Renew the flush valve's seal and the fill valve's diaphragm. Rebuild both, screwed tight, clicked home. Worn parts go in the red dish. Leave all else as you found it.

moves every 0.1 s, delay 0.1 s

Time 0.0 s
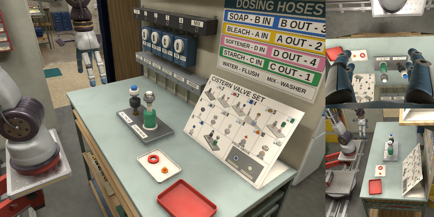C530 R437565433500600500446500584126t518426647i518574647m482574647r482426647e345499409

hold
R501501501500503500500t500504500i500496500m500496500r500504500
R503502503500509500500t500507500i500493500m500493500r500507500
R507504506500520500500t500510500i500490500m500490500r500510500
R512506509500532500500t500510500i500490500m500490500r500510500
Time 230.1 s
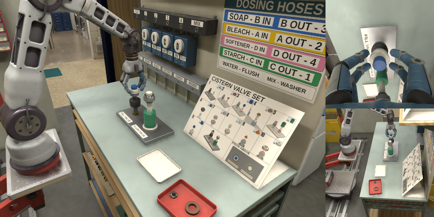C530 R463609503500600500580500561047t519469647i518532646m482531646r482469646e403502444

R500500500500437500500
R500500500500436500500
R500500500499436500500
R500500500499437500500
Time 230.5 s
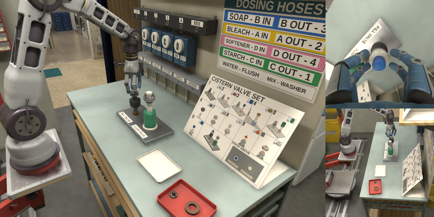C530 R463609503500600501504499600047t519469647i518532646m482531646r482469646e403502444

R500500500500437500500
R500500500500436501500
R500500500500436501500
R500500500500437500500t499502500i500499500m500499500r500501500
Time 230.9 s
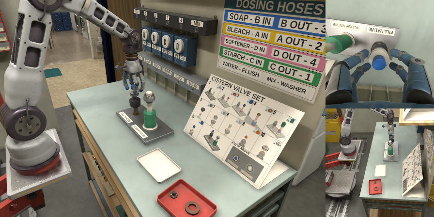C530 R463609503500600500425500566047t519469647i518532646m482531646r482469646e403502444

R500500500500437500500t499505500i500496500m500495500r500504500
R500500500500438500500
R500500500500447500500t500505500i500496500m500495500r500504500
R500500500500460500500t500502500i500496500m500495500r500504500
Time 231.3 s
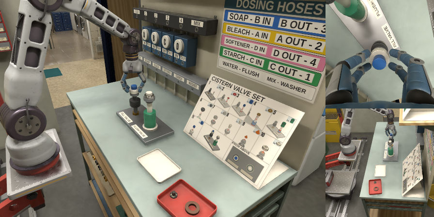C530 R463609503500600500401500485041t518472647i518529646m482528646r482471646e403503444

R500500500500478500500t500499500i500496500m500496500r500504500
R500500500500491500500t500499500i500496500m500496500r500504500
R500500500i500501500m500501500r500504500
Rt500501500i500499500m500499500r500501500
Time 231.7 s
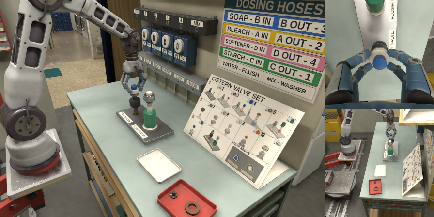C530 R463609503500600500414500450037t518473647i518526646m482524646r482475646e403502444

Rt500507498i500492498m500492498r500508498
R500500500500508500500t500512497i500484495m500484495r500515495
R500500500500521500500t500515495i500479493m500479493r500520493
R500500500500536500500t500511497i500484495m500484495r500515495
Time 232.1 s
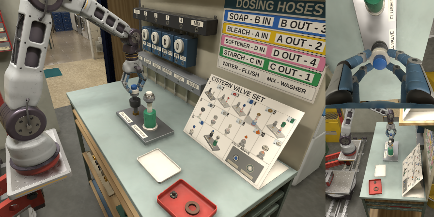C530 R463609503500600500410500456033t518475646i518525646m482522646r482478646e403503444

R500500500500551500500t500509497i500487496m500488496r500511496
R500500500500560500500i500487497
R500500500500563500500t500510497i500485496m500487496r500513496
R500500500500563500500t499512496i500484495m500485495r500515495
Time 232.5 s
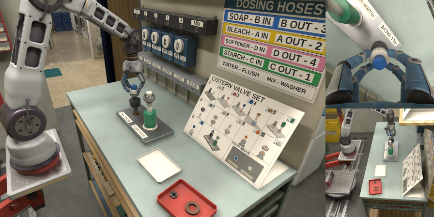C530 R463610503500600500403500525033t519475646i518524646m482521646r482478646e403503444

R500500499500564500500t499514496i500482494m500484494r500517494
R500500499500564500500
R500500499500564500500
R499500500500564500500
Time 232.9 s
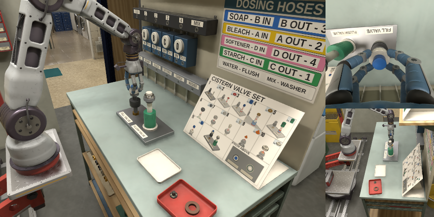C530 R463610503500600500458500591033t519475646i518524646m482520646r482478646e404503444

R499499500500564500500
R499499500500563500500
R499500500500563500500
R499500500500564499500
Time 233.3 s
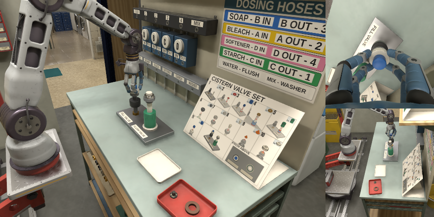C530 R463610502500600500543500590033t519475646i518524646m482520646r482478646e404503444

R499499501500564499500
R499499501500564499500
R499500501501564500500
R499499502501563500500
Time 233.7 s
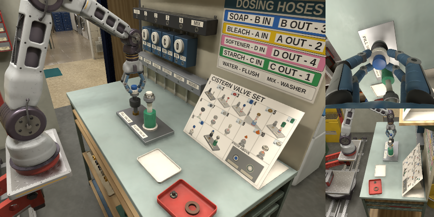C530 R463610502500600500597500524032t519475646i518524646m482520646r482478646e404503444

R499499502500563499500
R499499502500564499500
R500499502500564499500
R500499502500564500500
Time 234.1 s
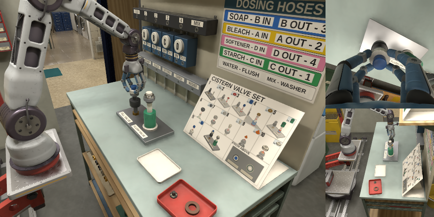C530 R463610502500600500580500440032t519475646i518524646m482521646r482479646e403502444

R500499502500563500500
R501499502500564499500t500507498i500490497m500491497r500508497
R501499502500564499500t500499500i500499500m500499500r500500501
R501499502500558499500i500501500m500501500r500499500
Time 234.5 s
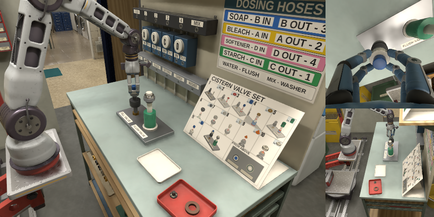C530 R462610503500600500504500400033t519475646i518524646m482521646r482479646e403502444

R501500501500547500500t500499500
R501500501500524500500t500499500m500500499r500500499
R501500500500495500500t500499500i500500499r500499500
R500500500500468500500t500495500i500504500m500504500r500495500
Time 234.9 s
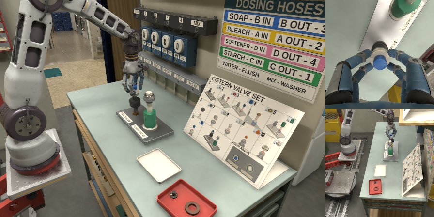C530 R463610503500600500455500411037t519473646i518526646m482524646r482476646e403503444

R500500500500449500500i500505500m500508500r500492500
R501499500500440500500t500497500i500505500m500509500
R501500500500437500500i500502500m500506500r500496500
R500500500500436500500m500502500
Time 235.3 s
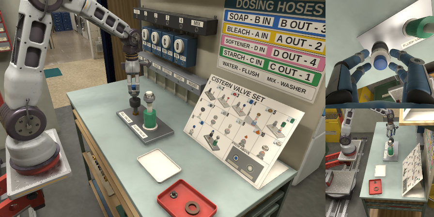C530 R463610503500600500522500403046t519469646i518531646m482531646r482469646e403503444

R500500500500436501500m500499500
R500500500500436501500
R500500500500437500500
R500500500500437500500
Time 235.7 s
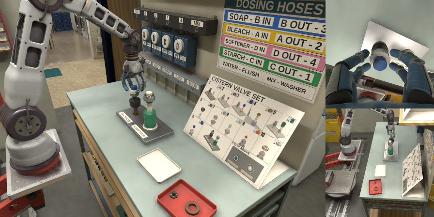C530 R463610503500600500590500456046t519469646i518531646m482531646r482469646e404503444

R500500500500437500500
R500501500500436501500
R500500499500436501500
R500500500500436500500
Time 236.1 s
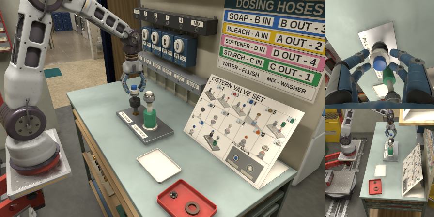C530 R463610503500600500591500541046t519469646i518531646m482531646r482469646e403503444

R500500500500437500500
R500500500500437500500
R501500500500437500500
R500499500500436500500
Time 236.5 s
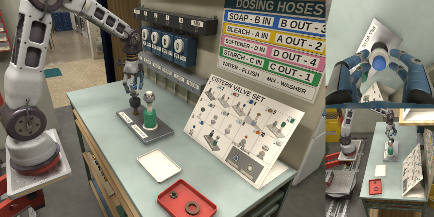C530 R463610503500600500526500596046t519469646i518531646m482531646r482469646e403503444

R500500500500436500500
R500500500499437500500
R500500500499437500500
R500500500500436501500
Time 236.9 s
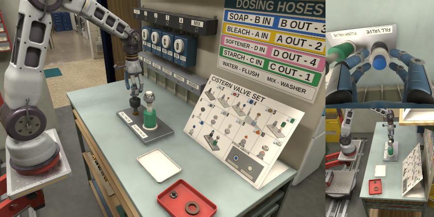C530 R463610503500600500443500582046t519469646i518531646m482531646r482469646e403503444

R500500500500436501500
R500500500500437500500t500503500i500497500m500497500r500503500
R499500500500437500500t500505500i500496500m500496500r500504500
R500500500500442500500
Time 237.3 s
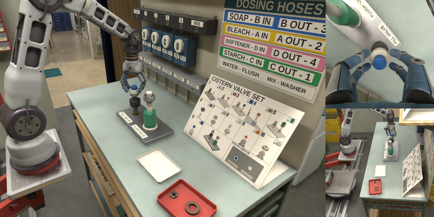C530 R463610503500600500400500507044t519470646i518530646m482530646r482470646e404503444

R500500500500453500500t500505500i500496500m500496500r500504500
R500500500500469500500t500504500i500496500m500496500r500504500
R500500500500485500500t500505500i500496500m500496500r500504500
Rt500499500i500496500m500496500r500504500
